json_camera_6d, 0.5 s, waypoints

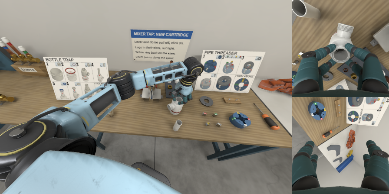R 563 8 308, 49 6 87, 16 -99 -2, 112, tips 19 -66 131, 19 66 131, -19 66 131, -19 -66 131. L 199 16 580, 1 64 77, -62 -60 51, 17, tips 20 17 129, 19 -17 129, -19 -15 130, -19 17 130. Base. Head 25 50. Camera 1434, 0 -64 -77
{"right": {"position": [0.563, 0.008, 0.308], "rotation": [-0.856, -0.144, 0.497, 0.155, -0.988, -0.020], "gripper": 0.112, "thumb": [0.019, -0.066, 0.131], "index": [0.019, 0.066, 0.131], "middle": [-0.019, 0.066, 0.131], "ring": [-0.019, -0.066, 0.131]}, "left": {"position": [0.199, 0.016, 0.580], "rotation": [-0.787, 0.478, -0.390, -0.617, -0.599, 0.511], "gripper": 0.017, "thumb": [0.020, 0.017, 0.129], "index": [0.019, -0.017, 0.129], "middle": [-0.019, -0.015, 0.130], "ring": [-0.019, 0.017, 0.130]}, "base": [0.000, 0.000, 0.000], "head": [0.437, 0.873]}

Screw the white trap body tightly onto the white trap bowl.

{"right": {"position": [0.563, 0.008, 0.307], "rotation": [-0.855, -0.143, 0.498, 0.154, -0.988, -0.019], "gripper": 0.112, "thumb": [0.019, -0.066, 0.131], "index": [0.019, 0.066, 0.131], "middle": [-0.019, 0.066, 0.131], "ring": [-0.019, -0.066, 0.131]}, "left": {"position": [0.198, 0.022, 0.587], "rotation": [-0.996, -0.056, 0.067, 0.087, -0.762, 0.641], "gripper": 0.002, "thumb": [0.018, -0.009, 0.115], "index": [0.019, 0.024, 0.100], "middle": [-0.019, 0.025, 0.101], "ring": [-0.019, -0.025, 0.100]}, "base": [0.000, 0.000, 0.000], "head": [0.436, 0.873]}
